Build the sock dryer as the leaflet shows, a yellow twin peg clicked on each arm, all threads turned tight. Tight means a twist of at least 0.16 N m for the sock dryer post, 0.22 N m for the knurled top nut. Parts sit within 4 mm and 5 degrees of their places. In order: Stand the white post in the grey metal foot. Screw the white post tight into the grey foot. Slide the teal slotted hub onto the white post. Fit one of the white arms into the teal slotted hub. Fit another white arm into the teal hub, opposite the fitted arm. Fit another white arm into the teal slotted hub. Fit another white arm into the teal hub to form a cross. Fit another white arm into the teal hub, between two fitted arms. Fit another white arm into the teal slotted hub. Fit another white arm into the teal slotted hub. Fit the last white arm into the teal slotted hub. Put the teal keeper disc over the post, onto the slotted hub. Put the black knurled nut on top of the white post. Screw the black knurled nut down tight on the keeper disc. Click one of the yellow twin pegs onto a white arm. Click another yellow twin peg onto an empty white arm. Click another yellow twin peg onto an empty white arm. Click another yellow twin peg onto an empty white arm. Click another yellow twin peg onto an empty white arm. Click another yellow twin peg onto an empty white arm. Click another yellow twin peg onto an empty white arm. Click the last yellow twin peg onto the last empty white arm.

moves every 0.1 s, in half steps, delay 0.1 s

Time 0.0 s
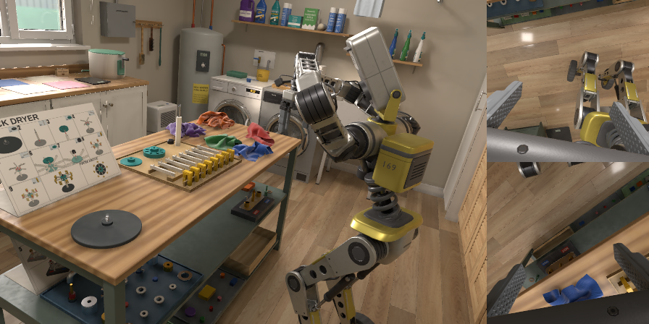C522 R568601613500600500424500435110e631563644 L553581533500600500576500565110e551544463

hold
R500494500 L500494500
R500482500e500482500 L500480500e500482500
R500464500e500464500 L500464500e500464500
R500452500e500454500 L500454500e500454500
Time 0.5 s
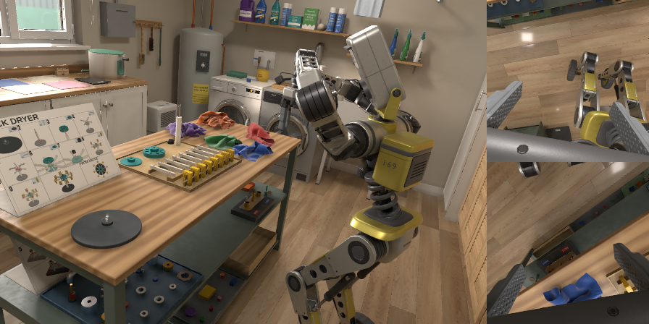C522 R568598613500600500424500435110e631561644 L553578533500600500576500565110e551542463

R500448500e500452498 L500448500e502452500
R500452500e500454498 L500452500e502454500
R500458500e500458500 L500460500e500458500
R500470500e500464502 L500470500e496464497
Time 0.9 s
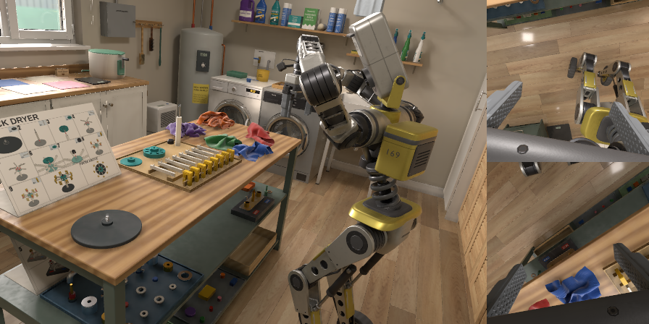C522 R568586613500600500424500435110e631549644 L553567533500600500576500565110e551530463

R500486500e500478502 L500484500e496478497
hold
hold
hold
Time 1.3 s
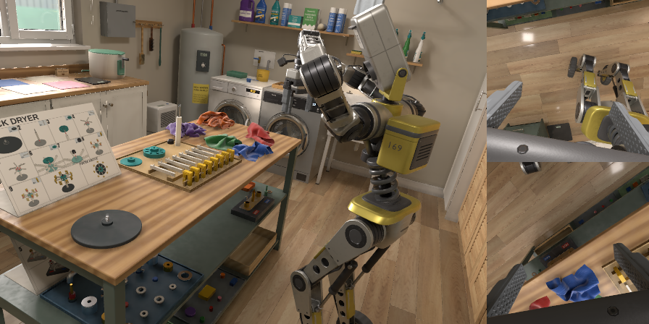C522 R568585613500600500424500435110e631546644 L553565533500600500576500565110e551527463

hold
hold
B501500503
B503500510
B505500518
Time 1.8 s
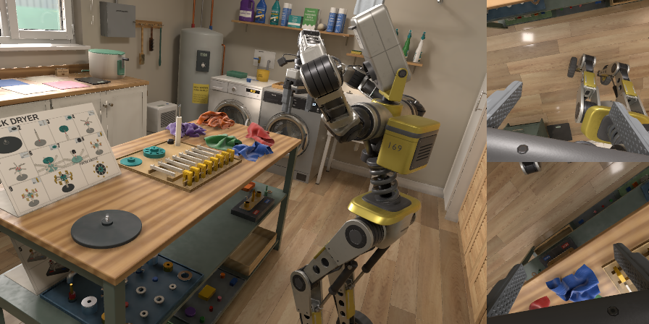C522 R568585613500600500424500435110e630546645 L553565533500600500576500565110e551527462

B508500526
B510500534
R498500500 B512501541
R498500498 B514501547
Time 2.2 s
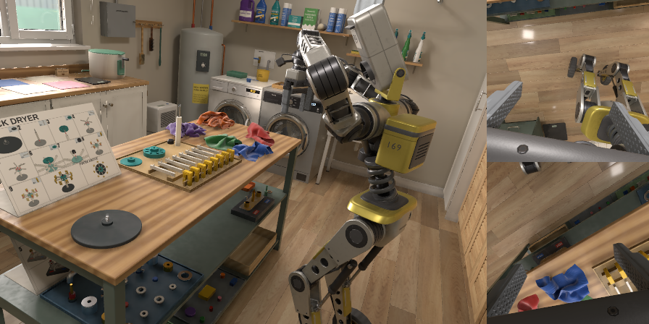C522 R559585610500600500430500429110e617546646 L551565528500600500570500571110e556527457

L500500498 B516501554
B517501560
B519501565
B521501569
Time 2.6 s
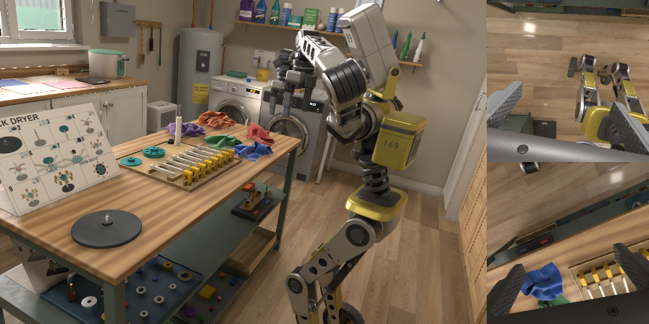C522 R544585600500600500443500418110e593546646 L549565519500600500557500582110e567527449

B522501574
B522502577
L500500498 B523502580
R500500498 B524502582
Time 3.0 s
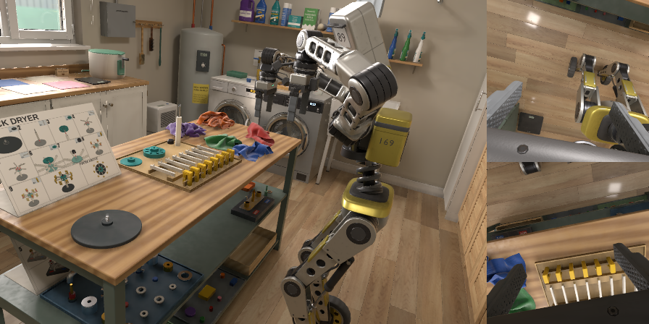C522 R528585587500600500460500408110e571546642 L549565508500600500540500592110e578527444

B524502583
B524502584
B525502584
B525501582
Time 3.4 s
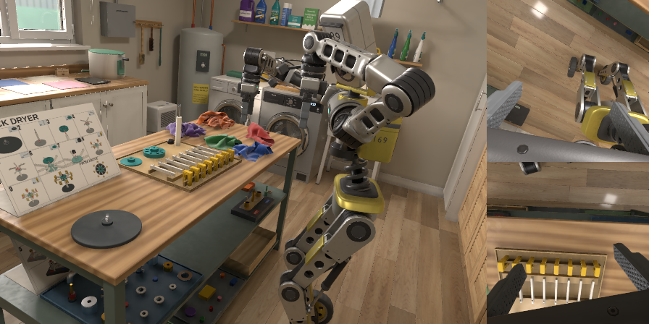C522 R510585561500600500487500401110e532546625 L553565492500600500513500599110e601527439

B524501580
B522502578
B521502575
B521502571
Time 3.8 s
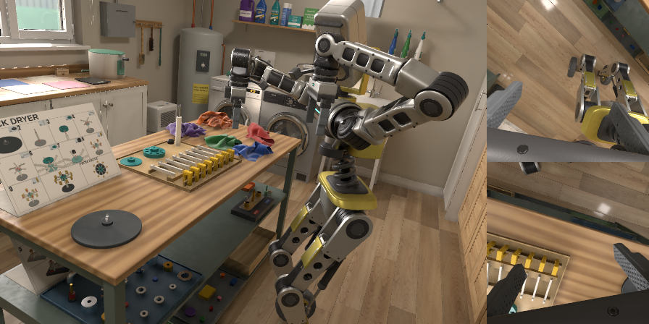C522 R501585537500600500511500401110e508546604 L560565480500600500489500599110e619527440

B520501567
B518501562
B516501556
B514500549
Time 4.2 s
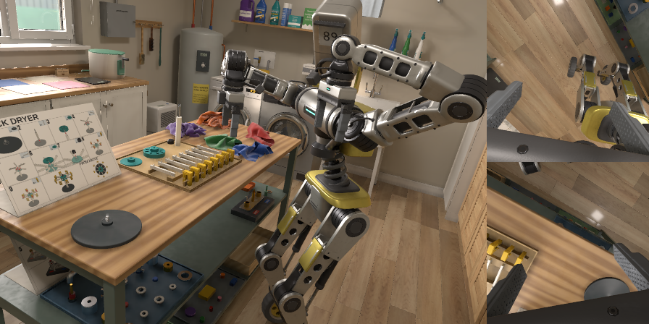C522 R499585516500600500530500405110e493546584 L567565472500600500469500595110e632527443

B512500542
B511500535
R500500502 L500500500 B509500528
B506500521
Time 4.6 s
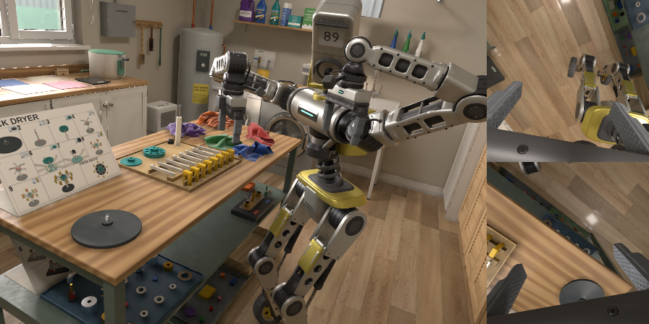C522 R499585505500600500541500409110e487546574 L572565468500600500459500591110e638527446

B503500513
R500498502 L500500502
hold
hold
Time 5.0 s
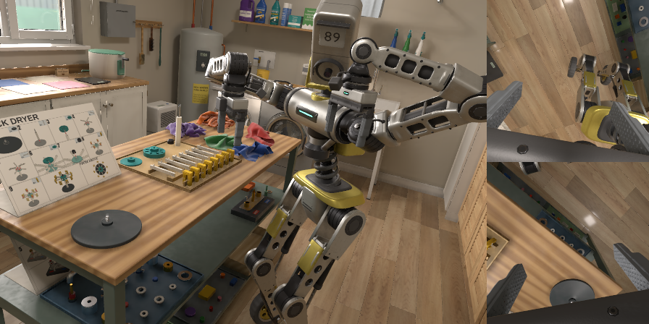C522 R499585500500600500545500411110e484546569 L574565466500600500455500589110e641527448

hold
hold
R490502529500506500460e493484533
R478502559500514500460e485482565
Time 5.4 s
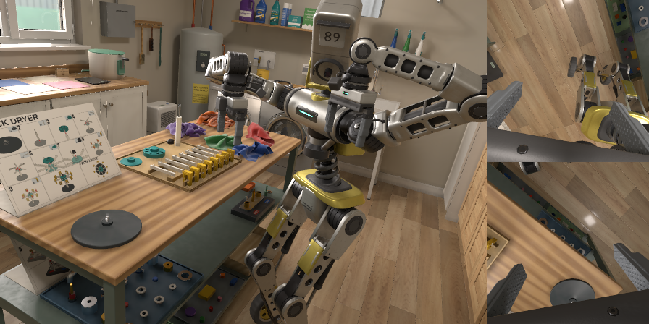C522 R498585503500600500543500410096e484545572 L573565466500600500455500589110e641527448

R466502584500518500466e480494588
R462506598500520500500e480506600
R459508603500522500500e485512607
R459508603500524500500e493514606
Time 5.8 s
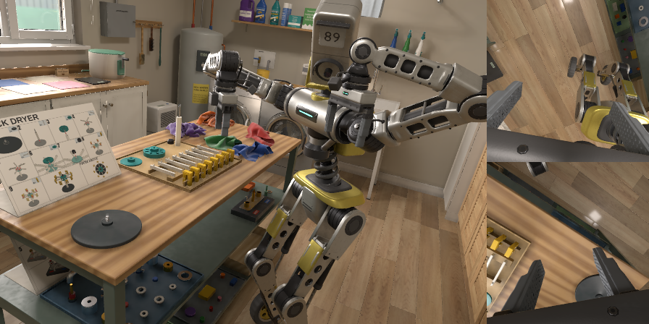C522 R491586523500600499529500404062e480545593 L573565466500600500455500589110e641527448

R459508603502524498500
R459508603502524498500
R461508604502522500500
R461508604500522500500
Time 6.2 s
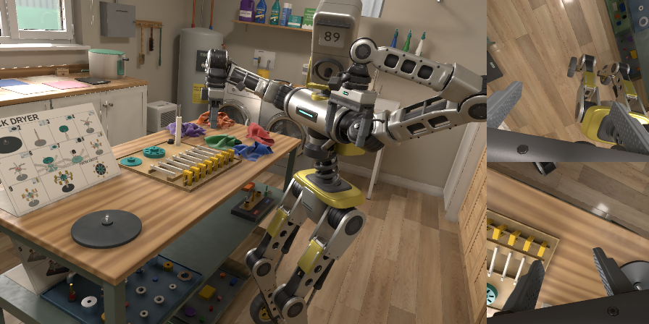C522 R482588545500600500512500401062e481550616 L573565466500600500455500589110e641527448

R459508603500524500500
R459508603502524500500e538522590
R459508603502522500500e543520583
R459508603502522500500e546520575
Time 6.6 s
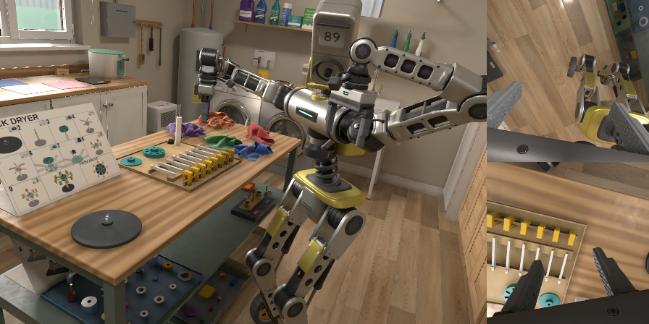C522 R473590568500600500495500400062e490555635 L573565466500600500455500589110e641527448

R459508603500522500500
R459508603500524500500
R459508603502524500500
R459508603502522500500
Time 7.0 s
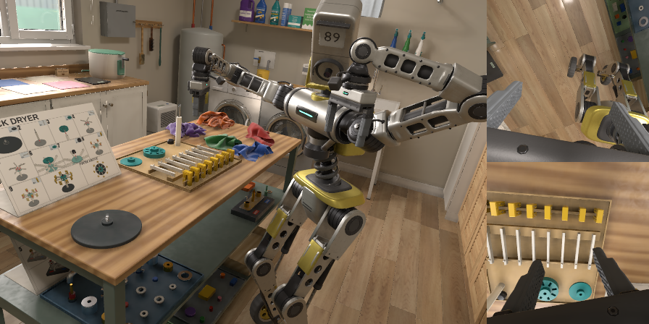C522 R466591588500600499479499402062e498559646 L573565466500600500455500589110e641527448

R459508603502522500500
R459508603502524500500
R459508603500524500500
R459508603500522502500
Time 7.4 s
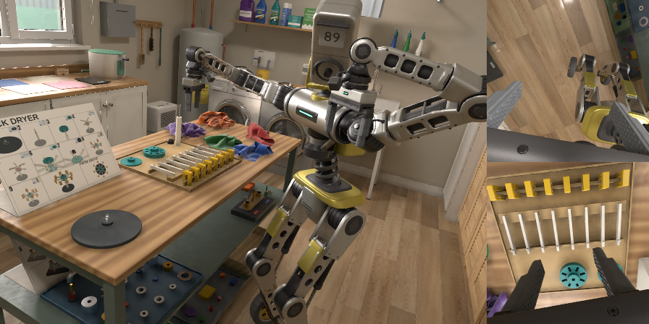C522 R456593613501600499461500408062e508564656 L573565466500600500455500589110e641527448

R459510603502522502500
R459510603502524500500
R459508603502524500500
R457508603502522500500
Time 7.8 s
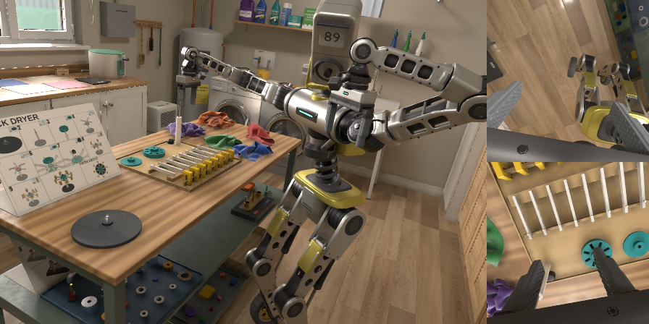C522 R448595636500600500445500416062e511565658 L573565466500600500455500589110e641527448

R457508603502522502500
R458508601502522502500
R458510601500524502500
R458516595500522500500e466484471
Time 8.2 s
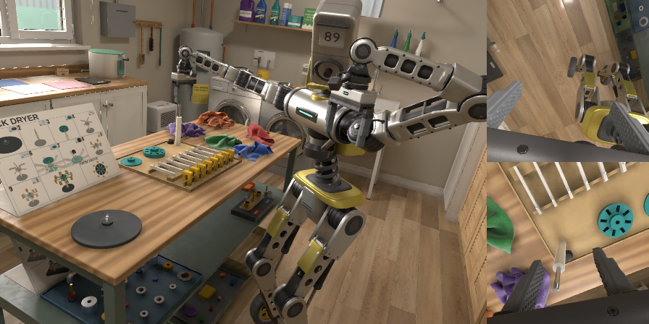C522 R439597658500600499432500427062e507564655 L573565466500600500455500589110e641527448

R468522572502518500500e467484473
R480522546504512503500
R489514521
hold
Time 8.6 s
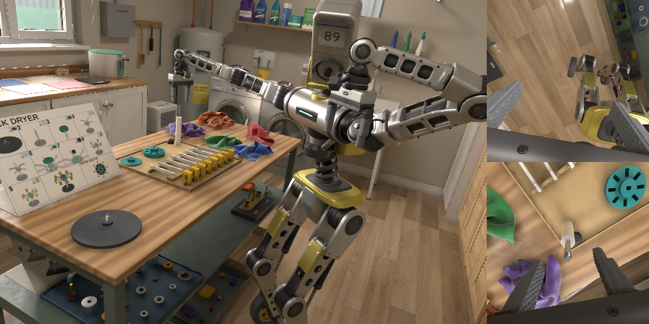C522 R435601670500600500425500434062e503562652 L573565466500600500455500589110e641527448

hold
R498500498
hold
hold
R500520500
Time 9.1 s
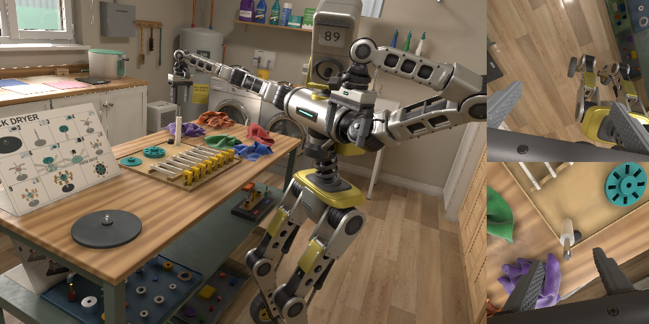C522 R434601669500600500425500433062e503562652 L573565466500600500455500589110e641527448

R500542500
R500556500
R500558500
R500560500
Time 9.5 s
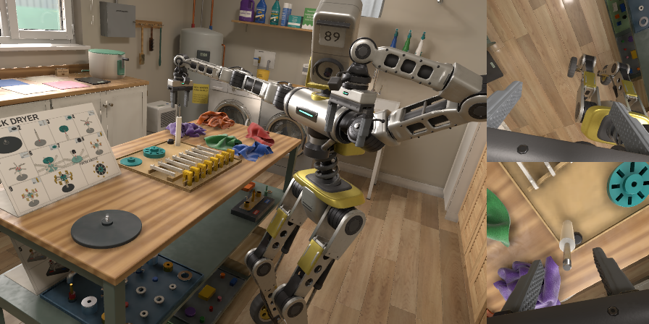C522 R434611669500600500425500433062e505565653 L573565466500600500455500589110e641527448

R502558500
R500550500
R500536500
R500518500
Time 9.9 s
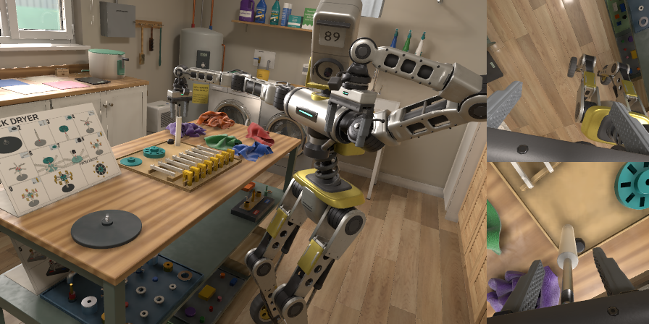C522 R435622670500600500425500433062e505567654 L573565466500600500455500589110e641527448

R500506500
hold
hold
R500500500500500500460
